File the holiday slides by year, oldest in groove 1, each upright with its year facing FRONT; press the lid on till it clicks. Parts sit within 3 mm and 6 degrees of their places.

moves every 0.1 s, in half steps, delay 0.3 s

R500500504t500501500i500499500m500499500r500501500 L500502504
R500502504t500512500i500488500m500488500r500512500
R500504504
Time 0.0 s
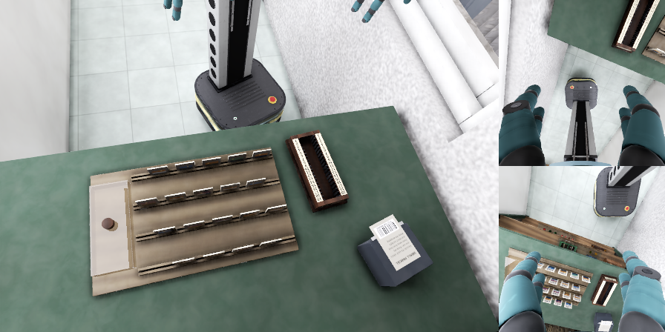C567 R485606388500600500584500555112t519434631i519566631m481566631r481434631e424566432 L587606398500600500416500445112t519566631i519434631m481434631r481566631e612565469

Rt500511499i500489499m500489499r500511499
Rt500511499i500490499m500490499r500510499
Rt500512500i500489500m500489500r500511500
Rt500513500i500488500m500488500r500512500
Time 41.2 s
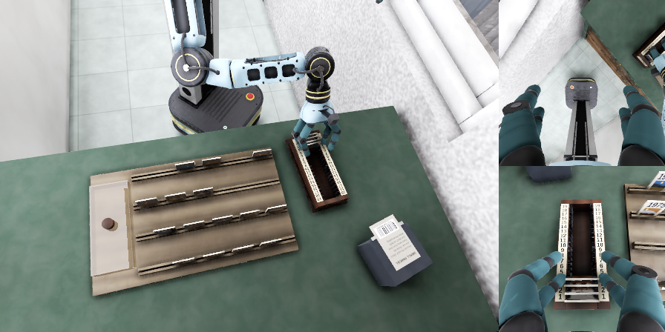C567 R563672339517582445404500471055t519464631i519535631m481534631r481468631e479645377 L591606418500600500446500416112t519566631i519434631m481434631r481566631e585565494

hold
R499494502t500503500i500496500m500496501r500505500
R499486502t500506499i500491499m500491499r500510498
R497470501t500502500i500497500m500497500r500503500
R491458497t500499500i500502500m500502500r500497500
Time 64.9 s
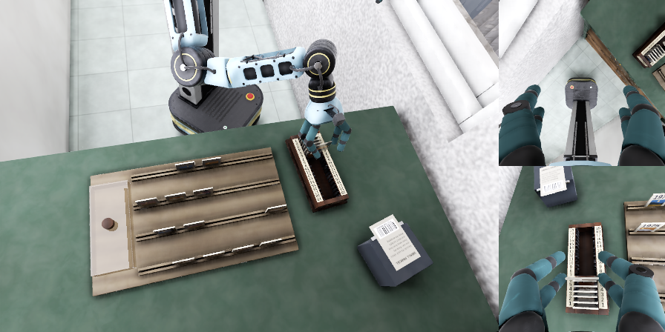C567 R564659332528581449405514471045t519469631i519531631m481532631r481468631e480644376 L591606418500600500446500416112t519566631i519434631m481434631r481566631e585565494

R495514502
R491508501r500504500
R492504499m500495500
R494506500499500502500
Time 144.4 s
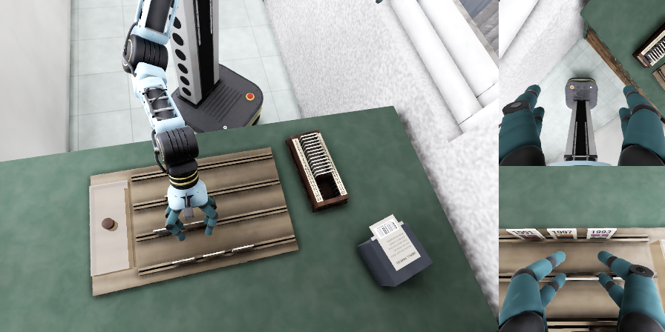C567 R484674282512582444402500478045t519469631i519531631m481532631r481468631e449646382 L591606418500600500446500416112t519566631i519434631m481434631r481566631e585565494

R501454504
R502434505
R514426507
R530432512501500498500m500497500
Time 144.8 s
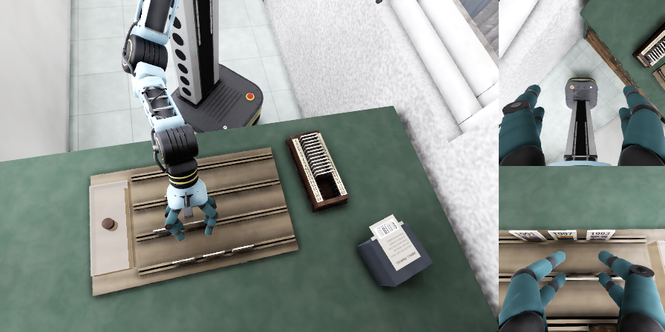C567 R484671282512582444402500478046t519469631i519531631m481532631r481468631e449646382 L591606418500600500446500416112t519566631i519434631m481434631r481566631e585565494

R559452525501498496500r500503500e515486482
R583470535501498496500e522494485
R602486542502498494500e532500488
R611494545502496494500
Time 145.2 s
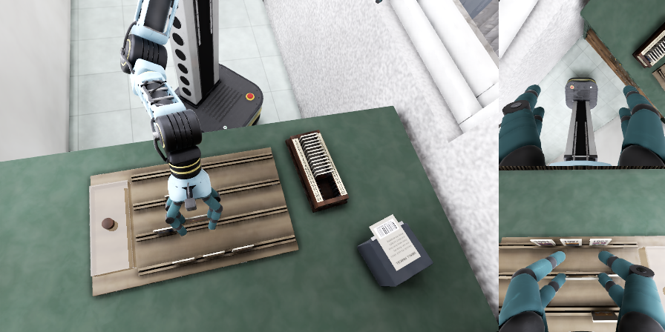C567 R487660283513582444402500478046t519469631i519531631m481532631r481468631e449643379 L591606418500600500446500416112t519566631i519434631m481434631r481566631e585565494

R613498546500496494500r500503500
R613500546500496494500
R613500546500496494500m500497499
R613500546503496492500m500496499
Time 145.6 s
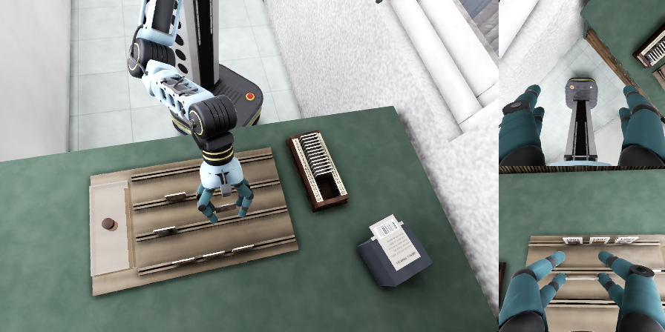C567 R505657290515582445403503477046t519469631i519531631m481532631r481468631e454643377 L591606418500600500446500416112t519566631i519434631m481434631r481566631e585565494

R613500548503496492500r500504499
R613500548
R611498545500496494500
R611500545500496494500e570494501
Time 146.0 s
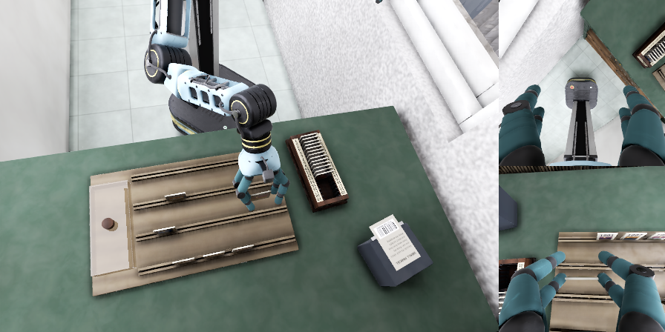C567 R525657298519582446403506475046t519469631i519531631m481531631r481468632e464645376 L591606418500600500446500416112t519566631i519434631m481434631r481566631e585565494

R611500545501496492500e571492504
R611500545e573490504
R603498545502496494500
R592498539502496494500
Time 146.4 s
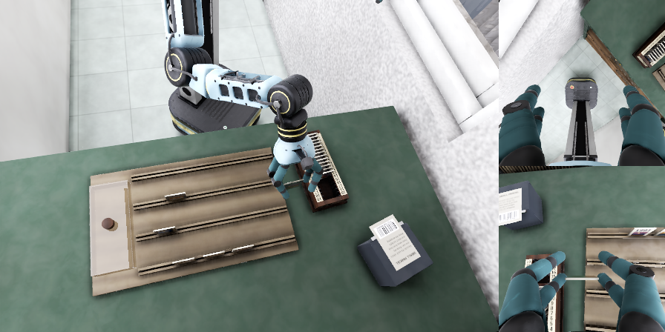C567 R545657305522582447404509474046t519469631i519531631m481532631r481469631e476645376 L591606418500600500446500416112t519566631i519434631m481434631r481566631e585565494

R574498532m500496500
R553502525499498496500
R533508516
R516512510r500504500
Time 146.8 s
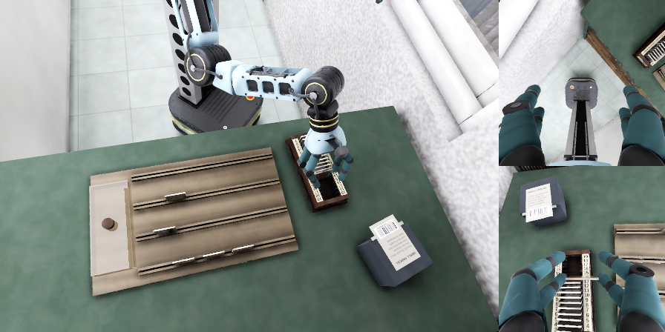C567 R563657312526582448405512472046t519469631i519531631m481532631r481469631e488643378 L591606418500600500446500416112t519566631i519434631m481434631r481566631e585565494

hold
R501506504m500495499
Rr500505499
hold
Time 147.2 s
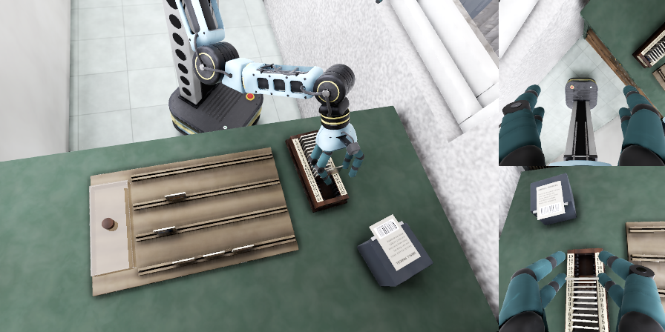C567 R569658314527581448405514472046t519469631i519531631m481532631r481468631e493643379 L591606418500600500446500416112t519566631i519434631m481434631r481566631e585565494

hold
R499518504
R499536504
R499540504
R497532503
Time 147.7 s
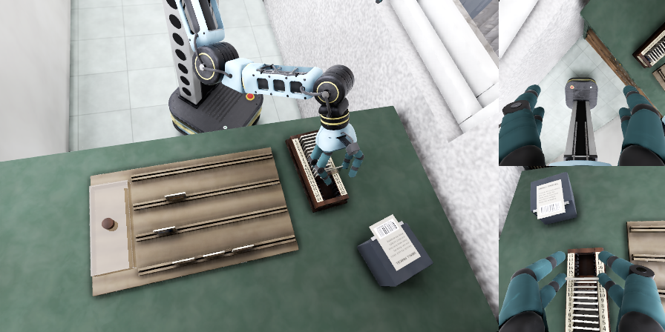C567 R569659314527581448405514472046t519469631i519531631m481531631r481469631e493643379 L591606418500600500446500416112t519566631i519434631m481434631r481566631e585565494

R495518502
R491512501
R492506499
R492504499
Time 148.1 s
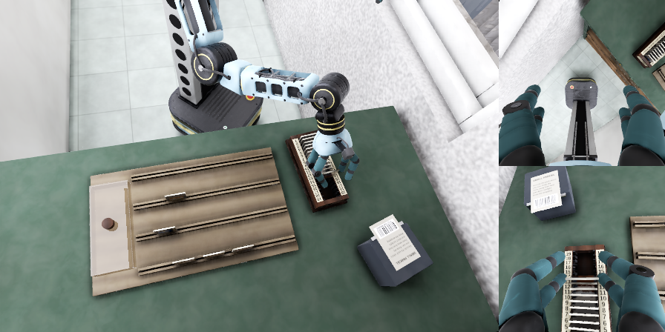C567 R569665315527581448405514472046t519469631i519531631m481531631r481469631e492645381 L591606418500600500446500416112t519566631i519434631m481434631r481566631e585565494

R497506501499500502500
R501512503498500506500
R507520505495500513500
R511526506493500519500t500496500i500504500m500499500r500502500
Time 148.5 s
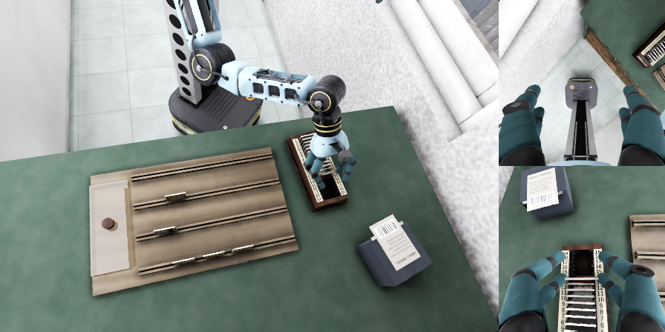C567 R568666314527581448405514472046t519469631i519531631m481531631r481468631e491646381 L591606418500600500446500416112t519566631i519434631m481434631r481566631e585565494

R512526508493500519500
R510524508495500515500t500495500i500505500m500502500r500499500
Rm500503500
R501508504m500504500r500498500
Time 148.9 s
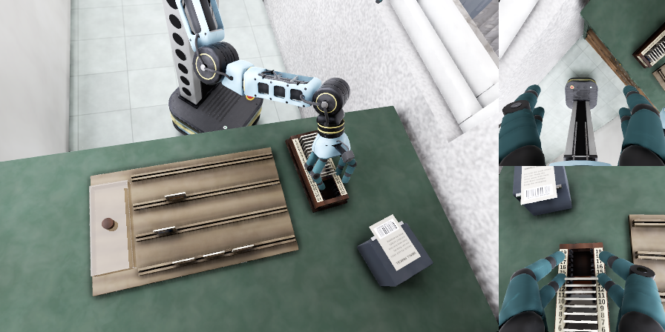C567 R569670314521582446404506471049t519467631i519533631m481531631r481468631e493645381 L591606418500600500446500416112t519566631i519434631m481434631r481566631e585565494

Rr500497500
Rm500503500
R499500502
hold
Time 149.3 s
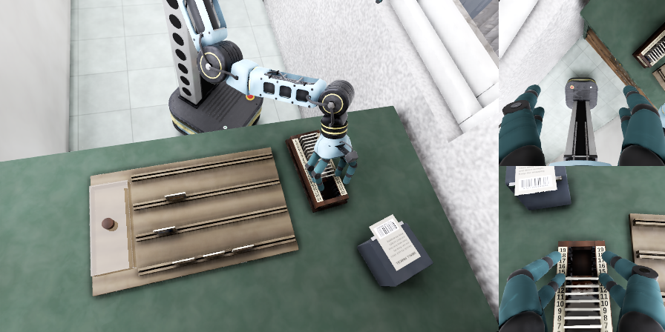C567 R570672315517582445404500471056t519464631i519536631m481534631r481466631e495644382 L591606418500600500446500416112t519566631i519434631m481434631r481566631e585565494

Rr500499500
hold
hold
R499494502t500503500i500496500m500496500r500505500
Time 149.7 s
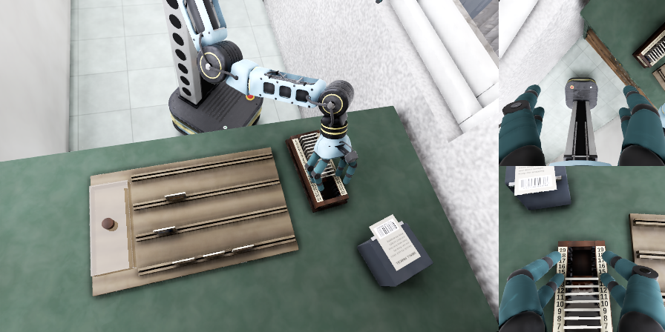C567 R570672315517582445404500471056t519464631i519536631m481536631r481464631e495644382 L591606418500600500446500416112t519566631i519434631m481434631r481566631e585565494

R499484502t500506499i500490499m500490499r500510499
R497468501t500501500i500499500m500499500r500501500
R489456500m500502500r500497500
R465458498m500503500r500496500e478494484
R437468493e453502482
R407484489500502500500r500499500
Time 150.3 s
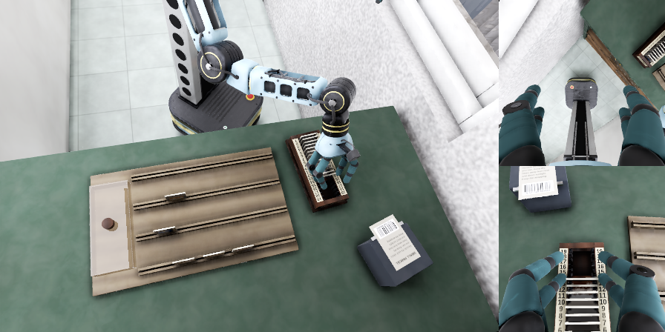C567 R570669315517582445404501471049t519467631i519532631m481533631r481468631e495644381 L591606418500600500446500416112t519566631i519434631m481434631r481566631e585565494

R389494484
R379500483501504503500
R373500481501504503500
R371502482
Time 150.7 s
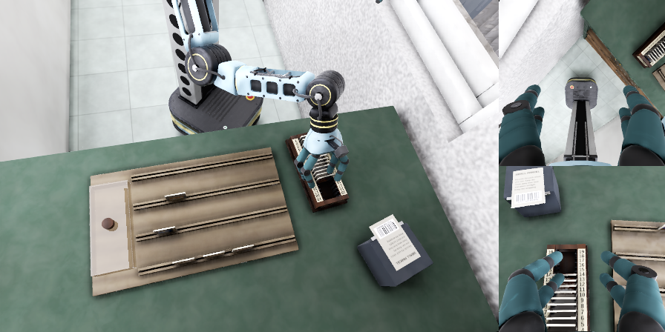C567 R558663313517582445404501472053t519465631i519534631m481535631r481465631e488645379 L591606418500600500446500416112t519566631i519434631m481434631r481566631e585565494

R371502482499504502500
R372502483e404500509
R372500483499504502500
R372500483
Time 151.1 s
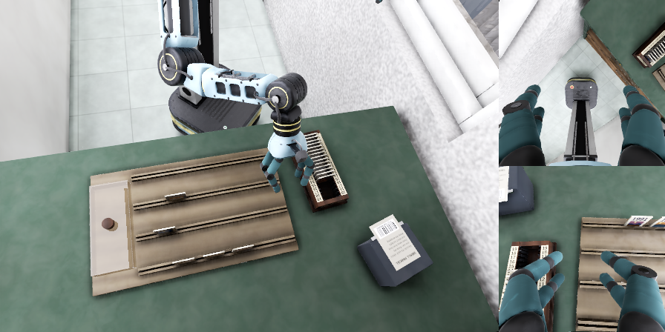C567 R537663309516582445404501473053t519465631i519534631m481535631r481465631e471648379 L591606418500600500446500416112t519566631i519434631m481434631r481566631e585565494

R371500482501504503500
R371500482
R371502482501504503500
R371502482499504502500
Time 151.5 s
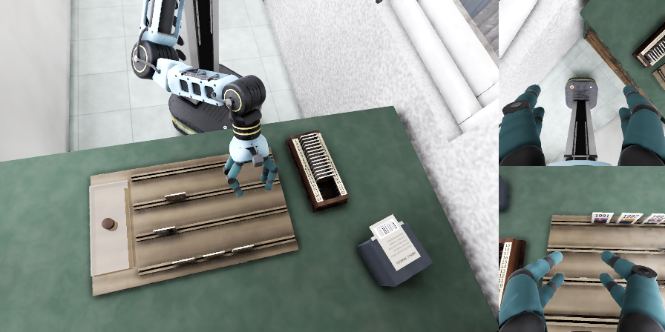C567 R515663306515582444403501475053t519465631i519534631m481535631r481465631e454649382 L591606418500600500446500416112t519566631i519434631m481434631r481566631e585565494

R372502483499504502500e450496533
R381502484499504502500e458494530
R393504486e466494524
R415510489499504502500
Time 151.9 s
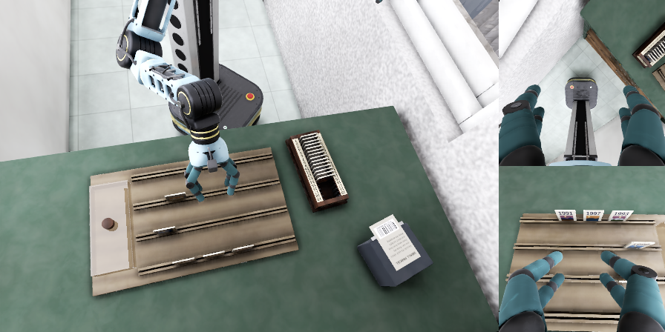C567 R492663303514582444403500476053t519465631i519534631m481535631r481465631e443649389 L591606418500600500446500416112t519566631i519434631m481434631r481566631e585565494

R435520492
R461528497
R479530499
R491522501
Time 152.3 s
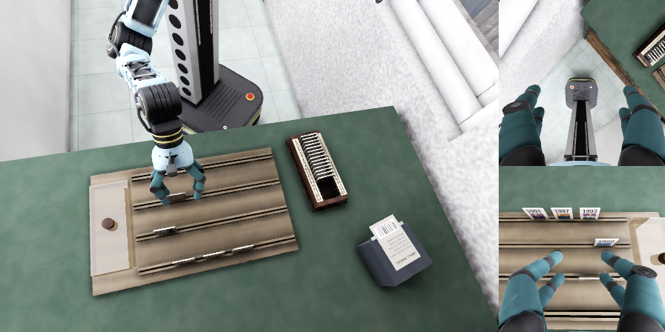C567 R475664300513582444403500478053t519465631i519534631m481535631r481465631e437649394 L591606418500600500446500416112t519566631i519434631m481434631r481566631e585565494

hold
hold
hold
R501510504
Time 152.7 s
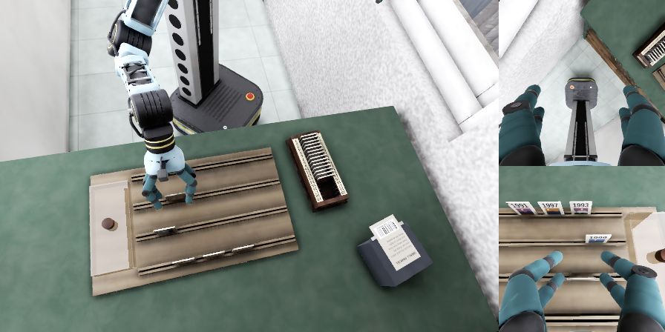C567 R471669299512582444402500478053t519465631i519534631m481535631r481465631e436650397 L591606418500600500446500416112t519566631i519434631m481434631r481566631e585565494

R502520505
R502526505
R501524504t500504500i500497500m500496500r500504500
R499518504i500495500m500495500r500505500
Rt500503500i500497500m500497500r500503500
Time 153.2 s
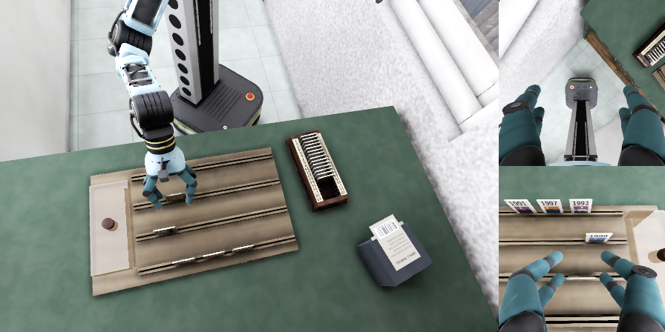C567 R471670299512582444402499478053t519465631i519534631m481535631r481465631e436650397 L591606418500600500446500416112t519566631i519434631m481434631r481566631e585565494

R499504502501500498500t500503500i500495500m500495500r500505500
Rt500501500i500499500m500499500r500501500
Rt500499500i500501500m500499500r500501500
Rt500499500i500501500r500501500
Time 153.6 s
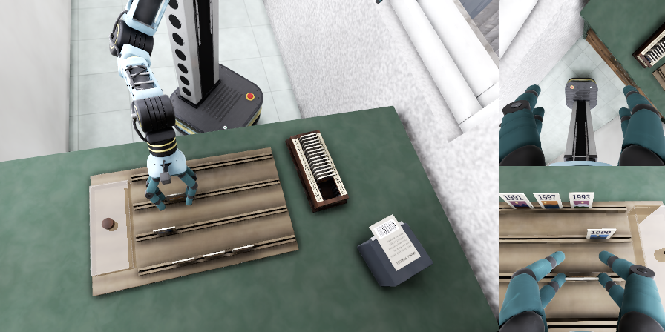C567 R471673300512582444402499478046t519469631i519531631m481532631r481468631e437651398 L591606418500600500446500416112t519566631i519434631m481434631r481566631e585565494

Ri500501500
R499498502m500498500r500502500
R499490502
R499478502
R501454503r500503500
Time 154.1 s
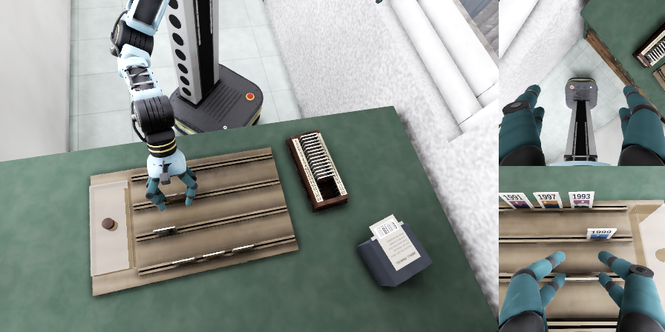C567 R471674300513582444402500478045t519469631i519531631m481532631r481468631e437651398 L591606418500600500446500416112t519566631i519434631m481434631r481566631e585565494

R505436504e494480475
R515428505r500503499e497476467
R532432507m500497500e502478463
R564450510501498498500e516484461
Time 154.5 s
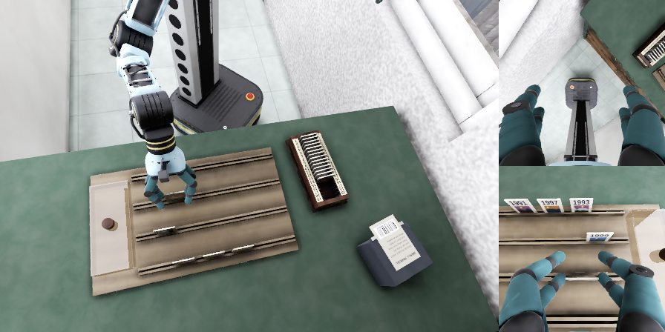C567 R471669299513582444402500478045t519469631i519531631m481532631r481468631e437651397 L591606418500600500446500416112t519566631i519434631m481434631r481566631e585565494

R597470515501498496500e527488459
R621488517502496494500e536490458
R629496520500496494500r500503500e542492458
R631500520500496494500m500496499e549492458
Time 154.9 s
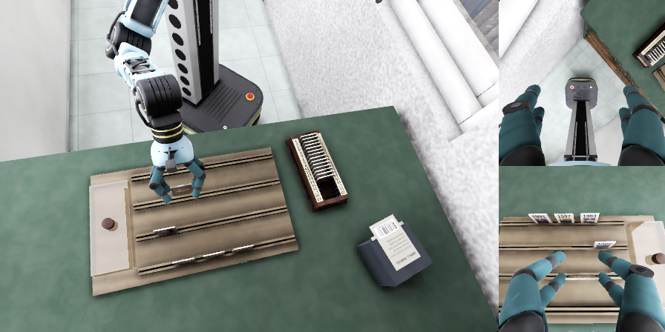C567 R479658300513582444402501478045t519469631i519531631m481532631r481469631e437647392 L591606418500600500446500416112t519566631i519434631m481434631r481566631e585565494

R631500520500496494500e555490458
R633500521503496492500
R633500521501496492500
R633500521501496492500r500504500
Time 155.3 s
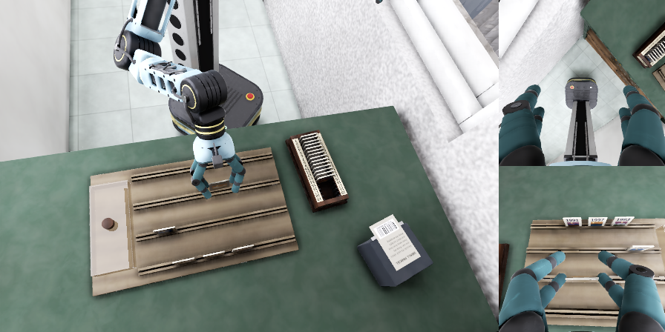C567 R501657303516582445403503476045t519469631i519531631m481532631r481468631e444646385 L591606418500600500446500416112t519566631i519434631m481434631r481566631e585565494

R633500521501496492500
R635500520
R635500520500496494500
R634498522500494494500
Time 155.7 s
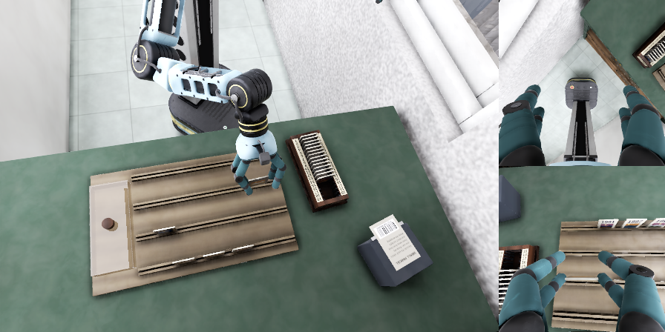C567 R524657306520582446403507475045t519469631i519531631m481531631r481468631e456645378 L591606418500600500446500416112t519566631i519434631m481434631r481566631e585565494

R633498521501494492500r500505499
R622498519
R610498519500496494500
R588500516m500496500e564480503
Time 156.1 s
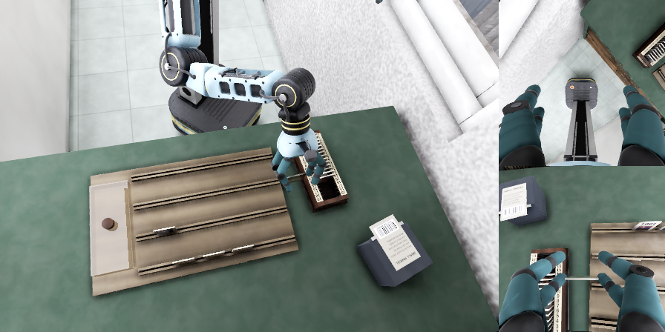C567 R548657309523582447404510474045t519469631i519531631m481531631r481468631e473644375 L591606418500600500446500416112t519566631i519434631m481434631r481566631e585565494

R563502514499496496500
R537508509499498496500
R519512507
R509512505m500495499
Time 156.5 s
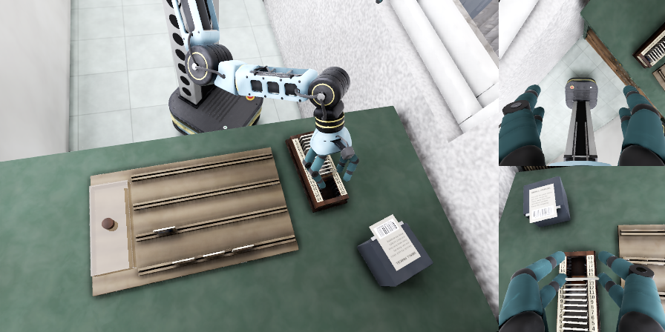C567 R566657311525582448405512472045t519469631i519531631m481532631r481469631e489641376 L591606418500600500446500416112t519566631i519434631m481434631r481566631e585565494

hold
hold
hold
hold
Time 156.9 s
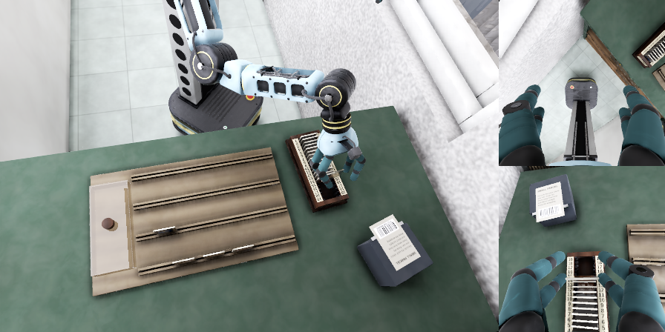C567 R570659312527581448405514472045t519469631i519531631m481532631r481469631e492640376 L591606418500600500446500416112t519566631i519434631m481434631r481566631e585565494

R497518503m500495499
R497534503
R499538504
R499530504
R495520502m500495500
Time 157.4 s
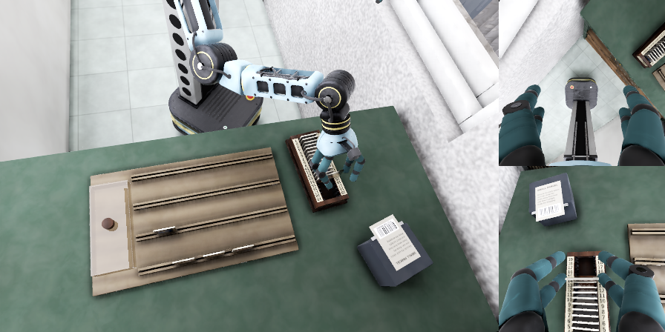C567 R570660312527581448405514471045t519469631i519531631m481531631r481469631e492640377 L591606418500600500446500416112t519566631i519434631m481434631r481566631e585565494

R493512502
R492506499
R492504499m500494499
R496508501499500504500
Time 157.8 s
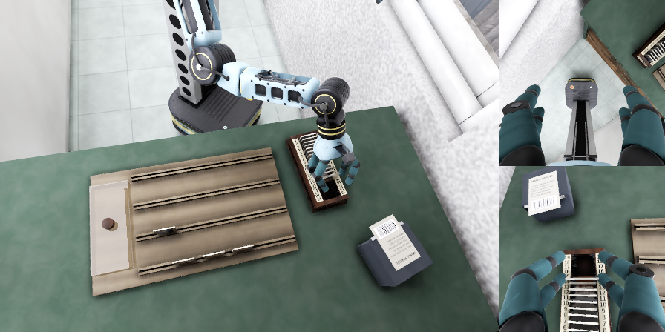C567 R569665312527581448405514471045t519469631i519531631m481531631r481469631e491642378 L591606418500600500446500416112t519566631i519434631m481434631r481566631e585565494

R501512504497500508500
R508520507495500513500
R511524506494500517500t500496500i500504500m500499500r500502500
R511526506494500517500m500500499
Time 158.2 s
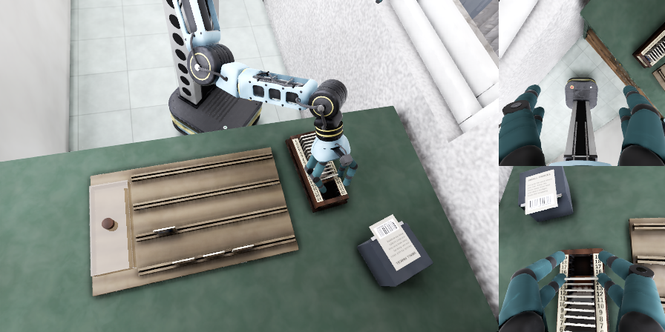C567 R568667312527581448405513471045t519469631i519531631m481530631r481468631e490643378 L591606418500600500446500416112t519566631i519434631m481434631r481566631e585565494

R509524505495500515500t500495500i500505500m500503500r500500499
R504516506m500504500r500499500
Rm500504500
R501502504r500498500
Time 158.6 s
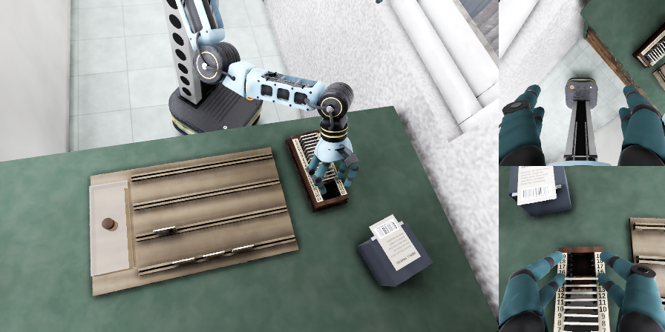C567 R570671312519582446404503471052t519466631i519534631m481531631r481467631e493642378 L591606418500600500446500416112t519566631i519434631m481434631r481566631e585565494

Rm500503500r500497500
hold
hold
R499494502t500503500i500496500m500495500r500505500
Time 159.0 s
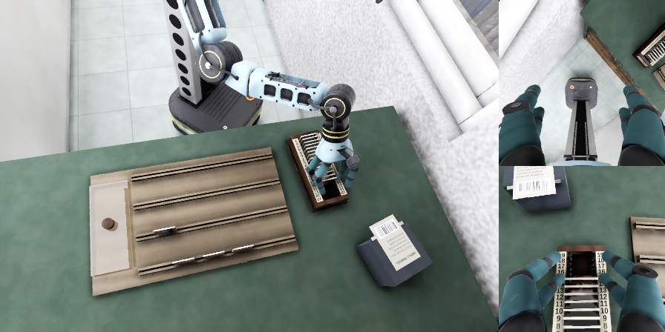C567 R571672312517582445404500471056t519464631i519536631m481535631r481466631e495641379 L591606418500600500446500416112t519566631i519434631m481434631r481566631e585565494

R499484502t500506499i500490499m500489499r500511499
R496468501t500503500i500496500m500496500r500504500
R491458497t500499500i500502500m500503500r500497500
R471458481r500496500
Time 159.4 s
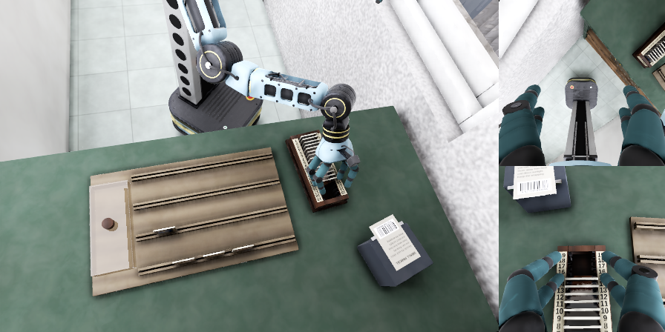C567 R571672312517582445404500471053t519465631i519534631m481534631r481466631e495641379 L591606418500600500446500416112t519566631i519434631m481434631r481566631e585565494

R449468463500502500500i500504500m500504500r500496500
R427480447m500501500r500499500e459488473
R417492439500504500500e452488473
R412496435
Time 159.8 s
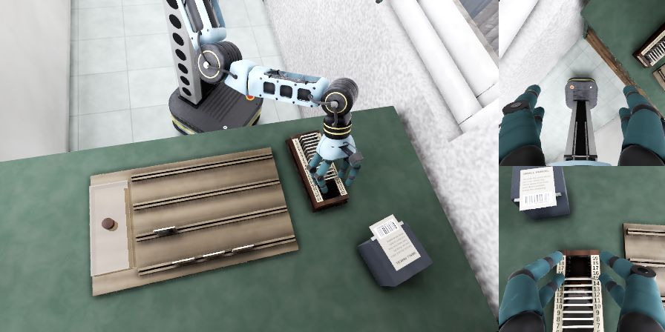C567 R568665310517582445404500471052t519466631i519533631m481534631r481464631e494640378 L591606418500600500446500416112t519566631i519434631m481434631r481566631e585565494

R409498432499504502500r500501500
R409500432499504502500
R409500432
R409500434498504499500
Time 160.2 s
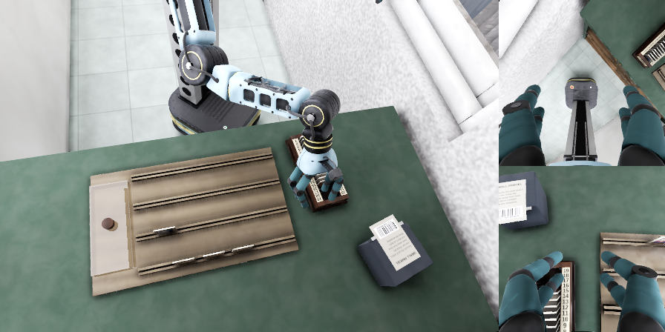C567 R554664299516582445404500473053t519465631i519535631m481535631r481464631e486639373 L591606418500600500446500416112t519566631i519434631m481434631r481566631e585565494

R407498433498504499500
R409498434500504500500
R409498434500504500500e471472481
R415500439500504500500e477472481
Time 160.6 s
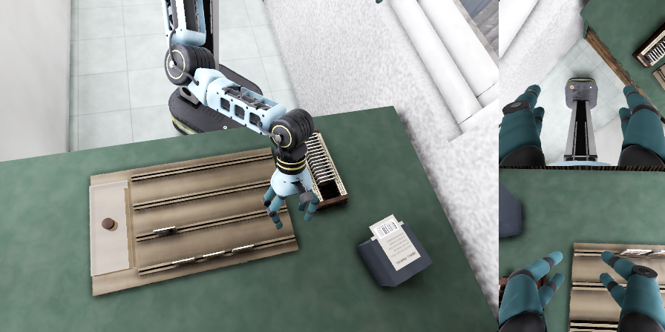C567 R538664287515582445403500475053t519465631i519535631m481535631r481465631e478637370 L591606418500600500446500416112t519566631i519434631m481434631r481566631e585565494

R424502446497504501500
R439510455
R454518467
R471524481500502500500
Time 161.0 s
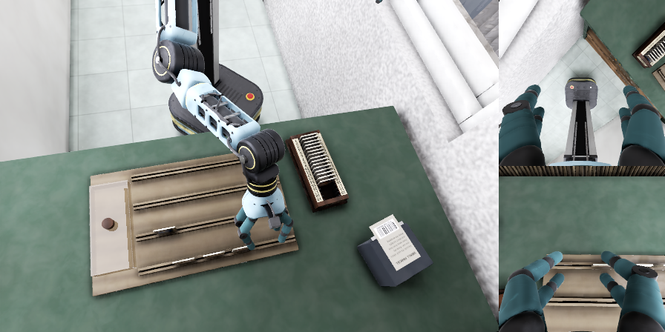C567 R523664275513582445403500477053t519465631i519535631m481535631r481465631e472633368 L591606418500600500446500416112t519566631i519434631m481434631r481566631e585565494

R484528492
R492520499
R497512503
hold
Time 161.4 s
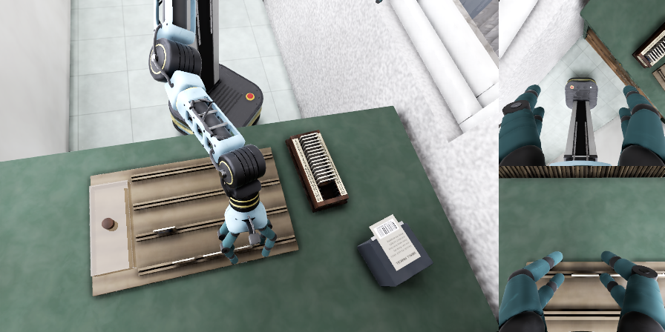C567 R515667269513582444402500478053t519465631i519535631m481535631r481465631e471631366 L591606418500600500446500416112t519566631i519434631m481434631r481566631e585565494

hold
hold
R498508499
R497518497
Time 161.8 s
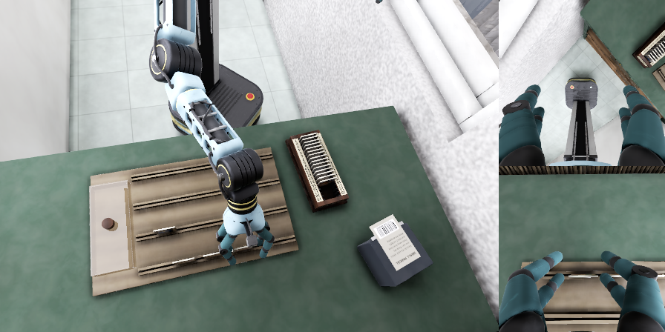C567 R514669269512582444402500478053t519465631i519535631m481535631r481465631e471632367 L591606418500600500446500416112t519566631i519434631m481434631r481566631e585565494

R497524497
R497522501t500503500i500496500m500496500r500504500
R499516504i500495500m500495500r500505500
Rt500503500i500497500m500496500r500504500
R501504504t500503500i500496500m500495500r500505500
